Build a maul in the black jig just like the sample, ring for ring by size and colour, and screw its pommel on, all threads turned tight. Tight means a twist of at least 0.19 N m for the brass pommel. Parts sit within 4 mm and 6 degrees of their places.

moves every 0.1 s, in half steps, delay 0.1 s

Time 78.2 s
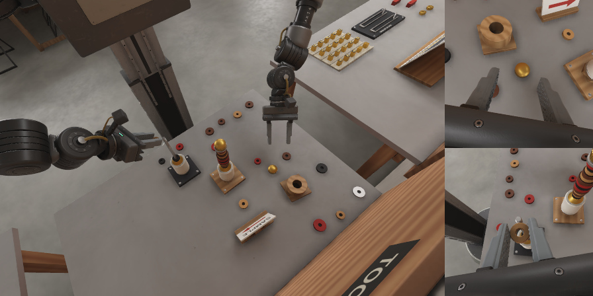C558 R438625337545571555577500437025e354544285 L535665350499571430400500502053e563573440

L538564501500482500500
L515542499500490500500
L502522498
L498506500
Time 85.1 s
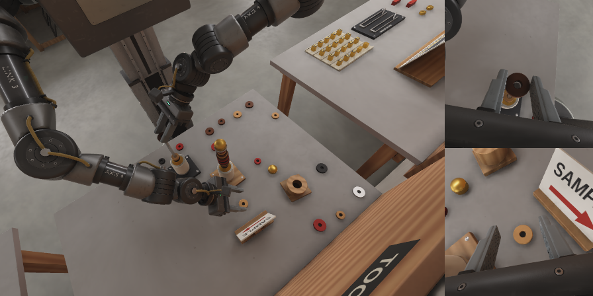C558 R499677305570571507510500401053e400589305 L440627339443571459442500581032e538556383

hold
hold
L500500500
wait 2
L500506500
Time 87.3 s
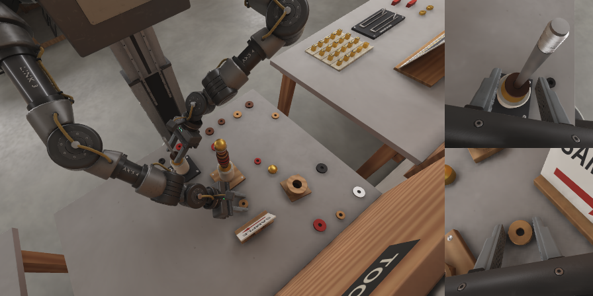C558 R500688306570571508510500401032e406595313 L440657339442571459442500581048e532578389

R500496500 L502498500500500500512
R495484503500496500500 L509488506
R486464508500492500500 L519478516
R464436516500482500500 L540468534500496500500
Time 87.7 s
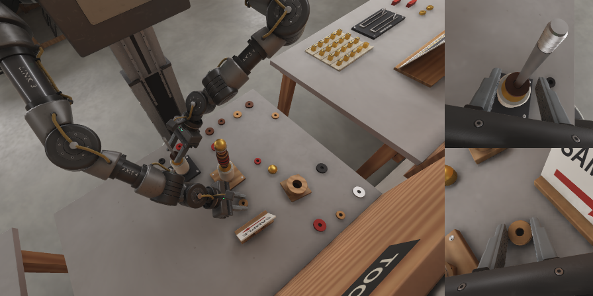C558 R500687306570571508511500401031e406594312 L440656340442571459442500581054e533578389

R442414526500470500500 L561466556500492500500
R423402532500460500500 L577480578500486500500
R413398538502454500500 L584502595500478500500e575510610
R409398542502448500500 L586518604500474500500e566526633
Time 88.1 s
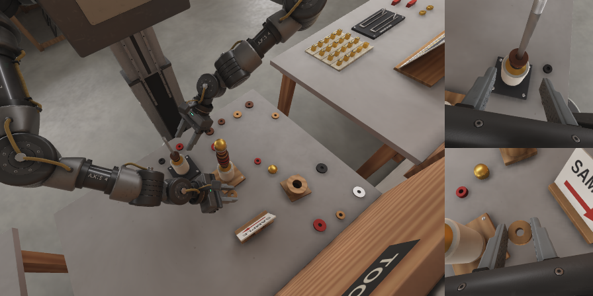C558 R489671310568571520530499404031e393581297 L452650350445571456437500578060e546574400

R404402543502446500500e446400451 L586522604500470500500e557530649
R402406544502446500500 L585526602500468500500e543530659
R400406546502446500500 L586530602500466500500
R398408546502446500500 L586530602500466500500e512522681
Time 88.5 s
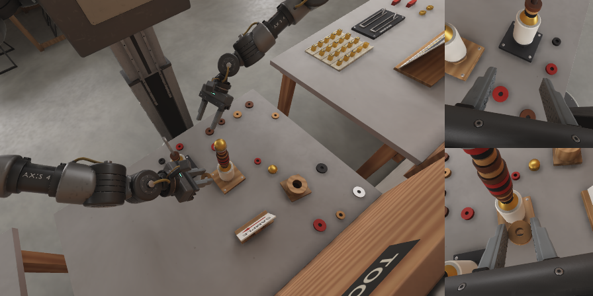C558 R470650319556571543562499421031e380561287 L470654372456571445422500563060e558579430

R397410548502450500500 L586532602500466500500
R401416548502456502500 L585534602498468500500
R409426548502462502500 L585538602498468500500
R433452542502472500500 L583542599500468500500
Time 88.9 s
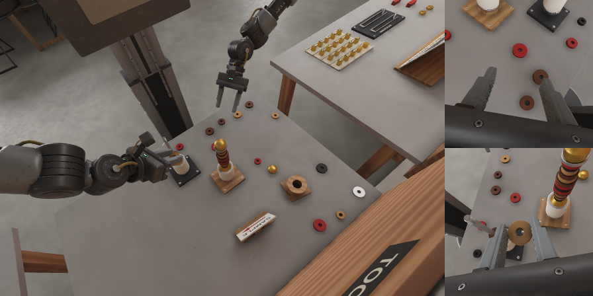C558 R449631328538571559585499447031e370544283 L488661393470571436409500543060e559581465

R459476533502484500500 L581546597500470500500e487482579
R482492519 L575550590500476500500e488488555
L565552577500480500500e487498538
R500502500500498500500 L541546551500486500500e488510518
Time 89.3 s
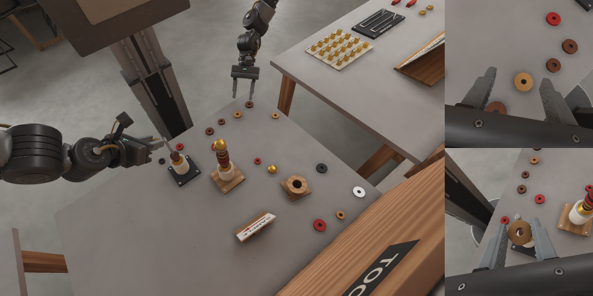C558 R439625335530571564591500458031e365539283 L505670414484571431403500523060e556577483

L522534525500492498500
L507518507
L502506502500498500500
hold
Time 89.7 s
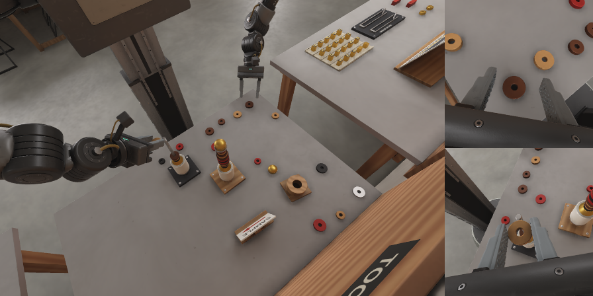C558 R439625335529571565591500459031e366539283 L511677421489571430401500516060e554579485

hold
R506500511
R510500522
R513502529
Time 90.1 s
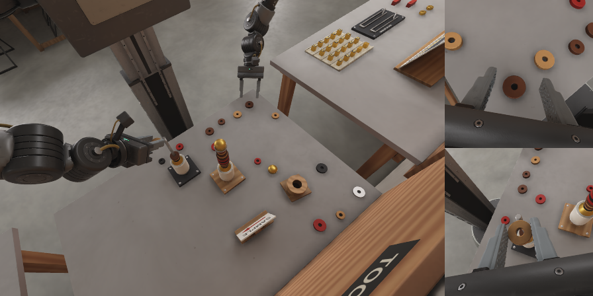C558 R439625336529571565591500459031e366539283 L511677421489571430401500516060e554579485

R513504527
R508504522
R504506513
R501508504
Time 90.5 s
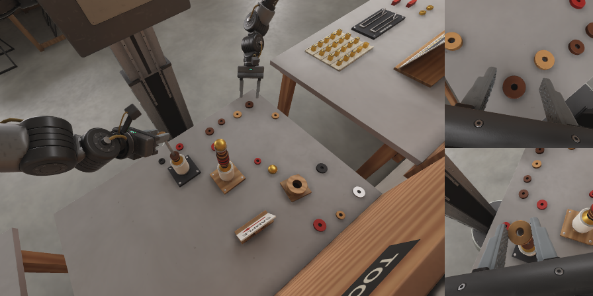C558 R442626341529571565591500459031e369541283 L511677421489571430401500516060e554579485

R500510500
R500512500
R500512500
hold
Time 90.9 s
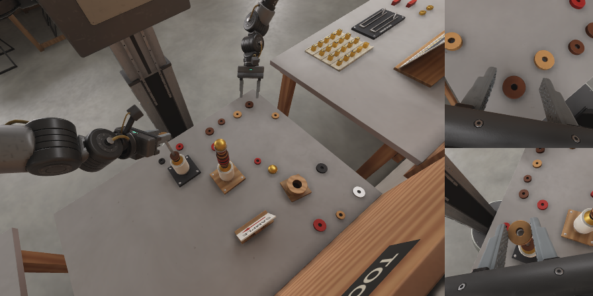C558 R442628342529570565591500459031e370542283 L511677421489571430401500516060e554579485

R500502500
hold
hold
R500510500
R500526500
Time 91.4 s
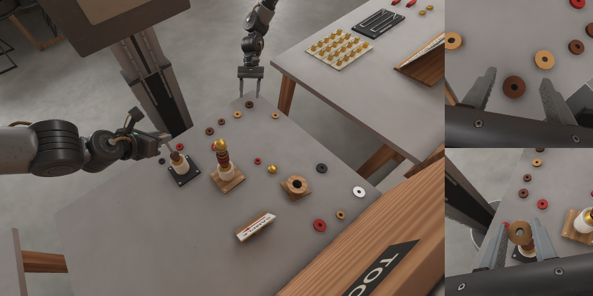C558 R442629342529571565591500459031e370543283 L511677421489571430401500516060e554579485

R500556500e518532503
R500582500
R500596500
R498592500
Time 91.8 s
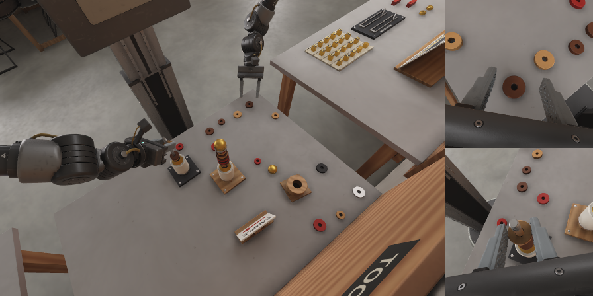C558 R442642342529570565591500459031e374550284 L511677421489571430401500516060e554579485

R498568500
R498540500498500500516
R500516500
hold
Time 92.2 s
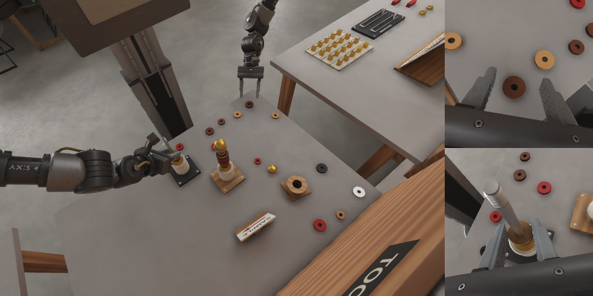C558 R442654342529570565591500460040e377560286 L511677421489571430401500516060e554579485

hold
R500496498500502500512
R496490491
R491478482
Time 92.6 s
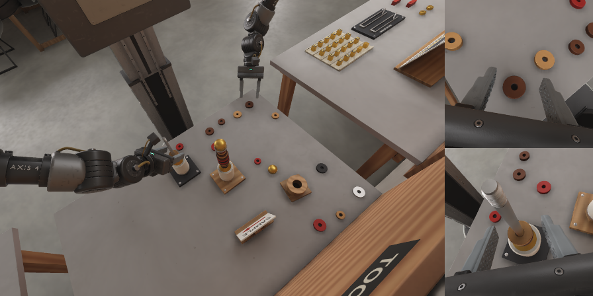C558 R442654342530571564591500459059e377560286 L511677421489571430401500516060e554579485

R489454471500502500500
R491430470500508500500
R507402487500520500500e453436489
R524382513502530500500
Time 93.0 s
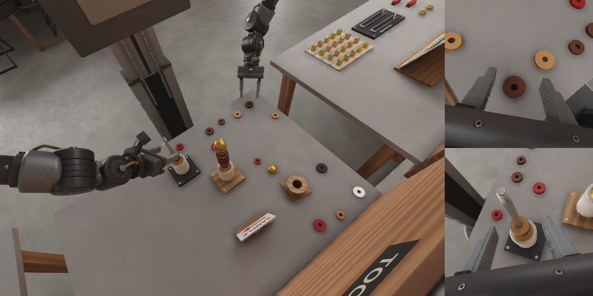C558 R440643336532571563589499455059e371553284 L511677421489571430401500516060e554579485

R540378534502536500500
R552388549500542502500 L500500500
R569414564500546500500e537472497
R579450576500548500500e582498499
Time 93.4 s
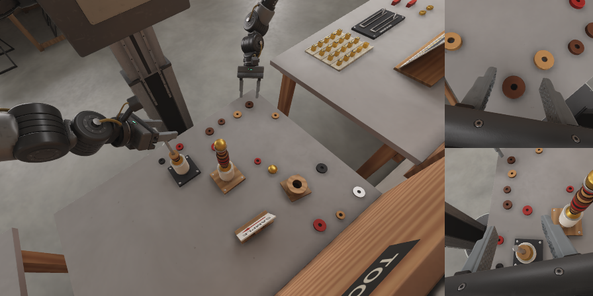C558 R449619344548571551573500432059e365542283 L511677421489571430401500516060e554579485

R579510576502550500500e604550508
R572562569502552500500e608600523
R557602554500552498500e584640538
R545618541500552498500
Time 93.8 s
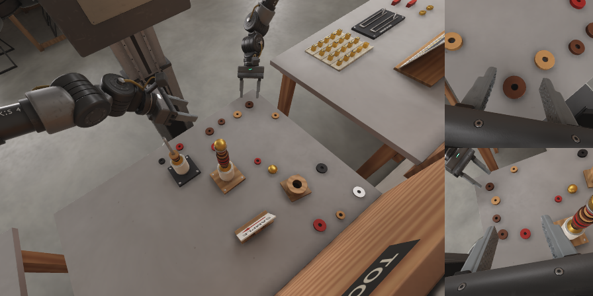C558 R465623359563571532545500410059e384550285 L511677421489571430401500516060e554579485

R531630528500552500500
R525634521500550500500e484678584
R516638513498546500500e474662595
R509636508498542502500
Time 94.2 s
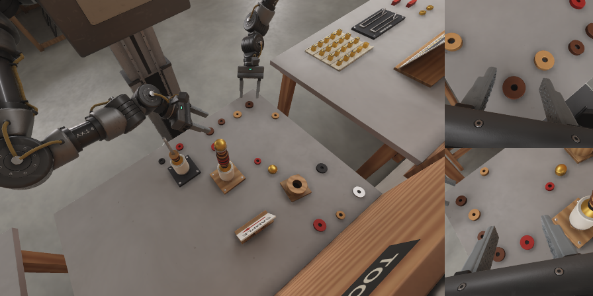C558 R472650365571570508510501400059e390585299 L511677421489571430401500516060e554579485

R504624503498534502500
R502604500498526500500
R500576498498518500500
R498548498498510500500
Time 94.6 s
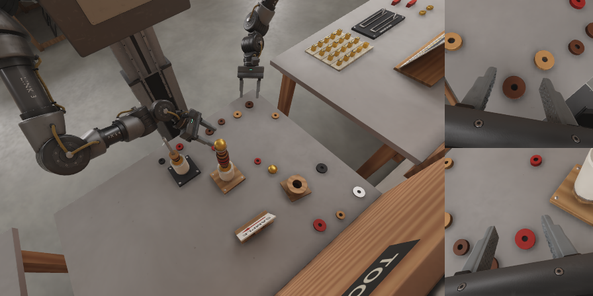C558 R474673367570571491487501401059e388607316 L511677421489571430401500516060e554579485

R498524498
hold
hold
hold
R489492504500498500500
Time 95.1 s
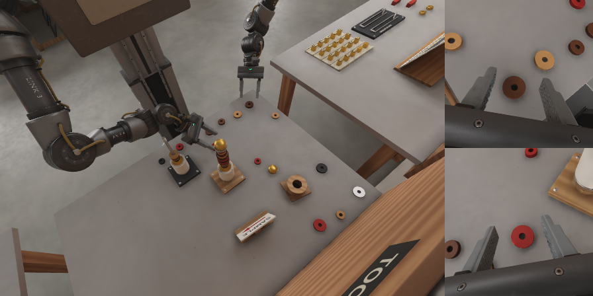C558 R474677366570571489484500401059e388610320 L511677421489571430401500516060e554579485

R476484508500496500500
R448478515500490500500
R423476520500484500500e435502490
R393474518498478500500e402496481
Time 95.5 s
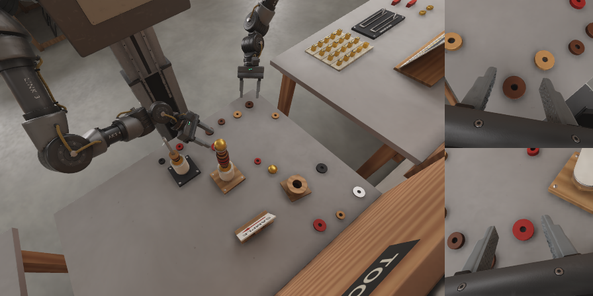C558 R468674368570571491487500401059e385609318 L511677421489571430401500516060e554579485

R376472509500474500500e372482476
R370472488500468500500e357454459
R376474466500466498500e353426450
R389476440500466498500e364400444
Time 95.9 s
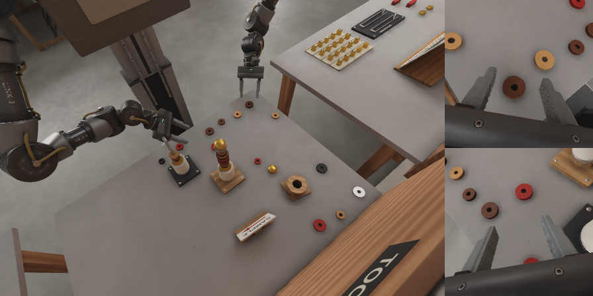C558 R444669369570571504506500400059e360605312 L511677421489571430401500516060e554579485

R401478420500466500500e387380442
R419482401500466500500e409378452
R438484388502468500500e434388463
R458490390502474502500
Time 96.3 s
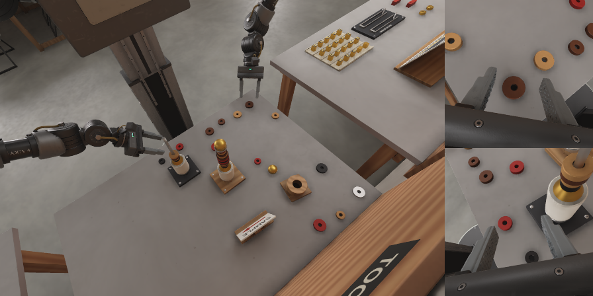C558 R424664354568571520530499404059e336583302 L511677421489571430401500516060e554579485

R476494402502480502500
R489500429500486500500
R496502455500492500500
R500502480
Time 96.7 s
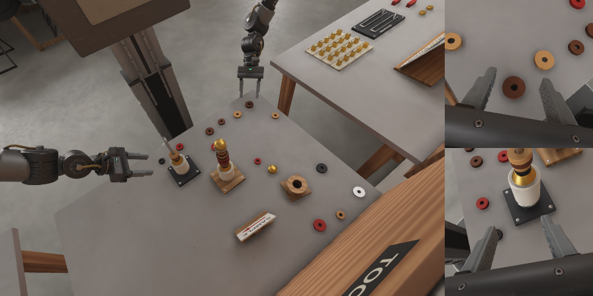C558 R418662334564570531544500410059e331569297 L511677421489571430401500516060e554579485

hold
hold
L498508498
L499520494
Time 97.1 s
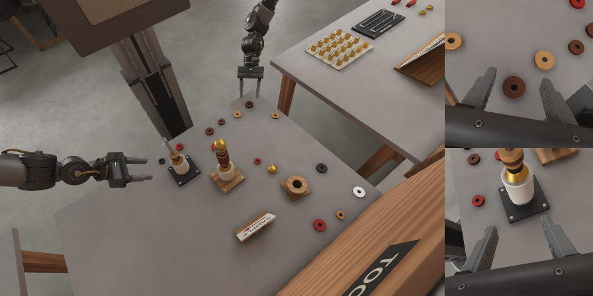C558 R418663332563571532545500411059e332568297 L511677421489571430401500516060e554579485

L499536494
L501546496
L498540498
L500528500500500500460
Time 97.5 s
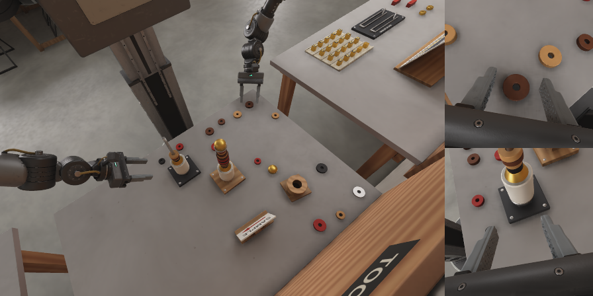C558 R418663332563571532545500411059e332568297 L511685420489571430401500516060e552585482

L500514500500500500460
L500504500500500500460
L500500500500500500460
L500498500500500500490
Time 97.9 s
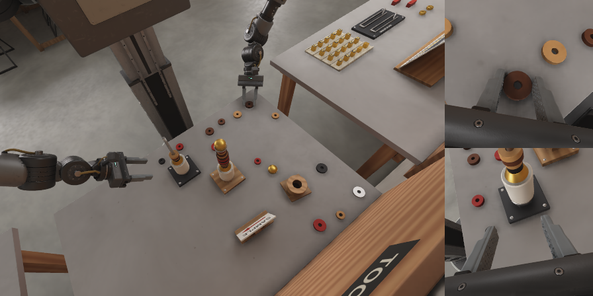C558 R418663332563571532545500411059e332568297 L511688420489570430401500516038e551587481

L500498500500500500490
L498496500500500498490
L495486495500502500500
L488468486500506500500
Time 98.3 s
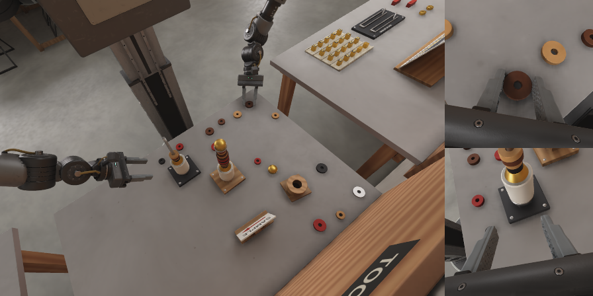C558 R418663332563571532545500411059e332568297 L511687419489571430401500516038e551587481

L472444464500510500500
L454426442500516500500
L439418425500520500500e525476466
L434416420500524500500e524482450
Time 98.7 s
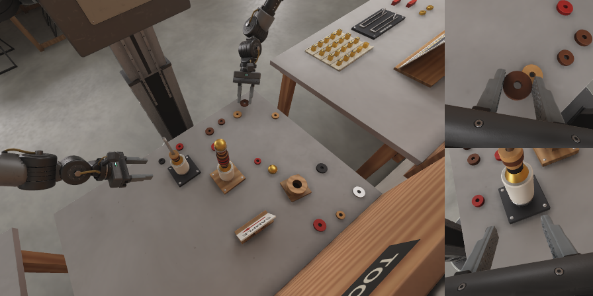C558 R418663332563571532545500411059e332568297 L504675411483571431403500525038e554582480

L429418415500528502500
L427422413500530502500
L425424412500530500500
L425424412500530500500e518486381
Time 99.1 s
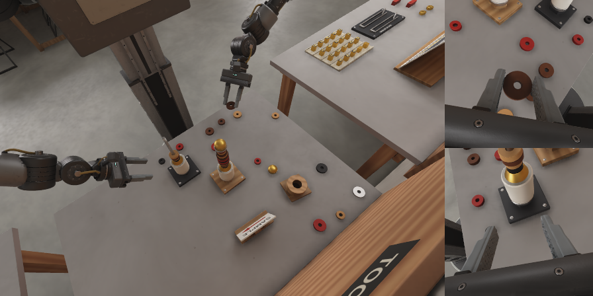C558 R418663332563571532545500411059e332568297 L489658393470571436410500543038e559579468

L425426412500530500500e515474358
R498500498 L425428410502532500500
L423432410502530500500
L423434410500530500500
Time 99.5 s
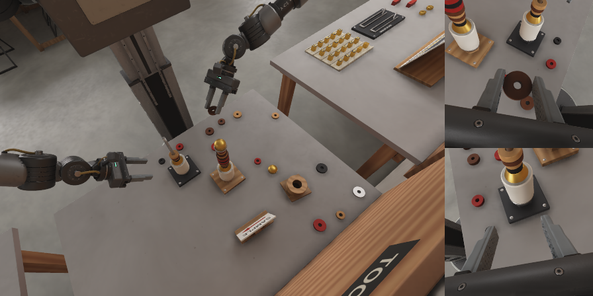C558 R418663331563571532545500411059e332568297 L473643374456571444421500562038e562575440

L421436412500528500500e463426332
L421438412500526500500e452418344
L423444414502522500500
L430454419502518500500
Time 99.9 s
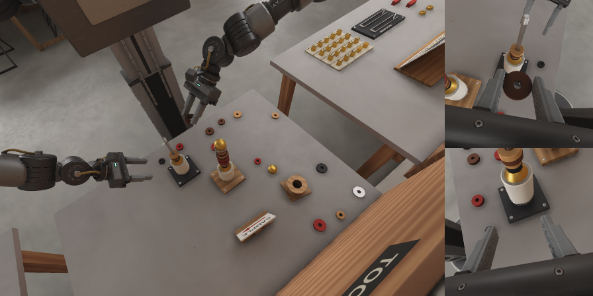C558 R418663331563571532545500411059e331568297 L457630355446571454435500576038e555560405

L444472439500512500500
L462488462498508500500
L483496484
hold
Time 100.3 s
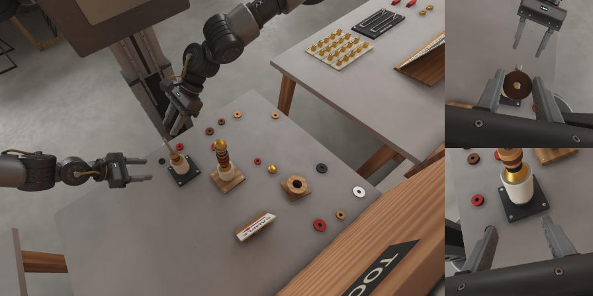C558 R417663331563571532545500411059e332568297 L446625344443571459442500581038e544552389

hold
hold
L489500492
L479502484
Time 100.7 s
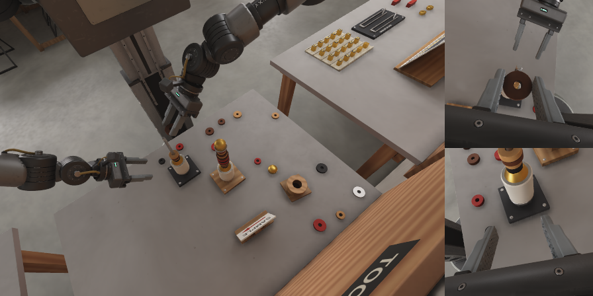C558 R418663331563571532545500411059e332568297 L446625344443571459442500581038e544552388

L471504480
L473504481
L480504486e479502482
L489506492e488502490
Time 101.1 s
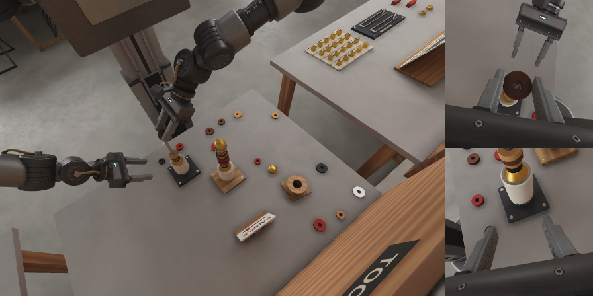C558 R418663331563571532545500411059e332568297 L441625340443571459442500581038e539554384

L494508497e493504495
L500510500
L500512500
L500512500
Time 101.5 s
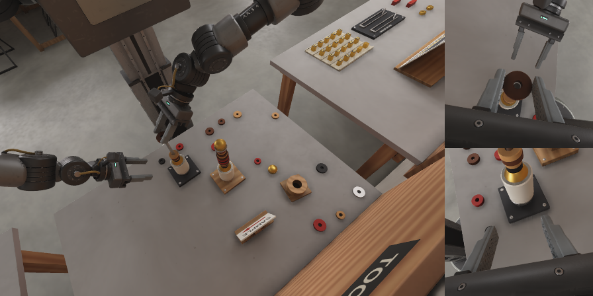C558 R418663331563571532545500411059e332568297 L440627339443571459442501581038e537554382

hold
hold
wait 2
L502510500
L502524500
